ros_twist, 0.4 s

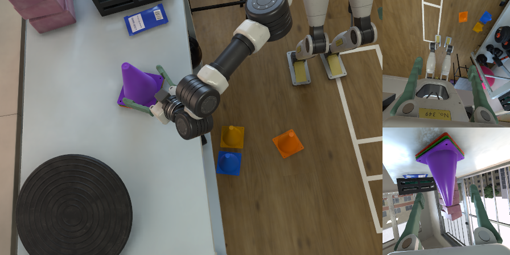R 485 -809 1093, -73 -55 -41, 60 -80 0, 124. L 422 -40 1125, -28 -1 -96, 0 -100 1, 124. Camera 1000 -606 2087, -34 -8 -94, 15 98 -14

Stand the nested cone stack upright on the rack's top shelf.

right_twist: {linear: {x: 0.024, y: 0.019, z: 0.035}, angular: {x: 0.00, y: -0.01, z: 0.01}}
right_gripper: {position: 0.123}
left_twist: {linear: {x: 0.000, y: 0.000, z: 0.000}, angular: {x: 0.00, y: 0.00, z: 0.00}}
left_gripper: {position: 0.124}
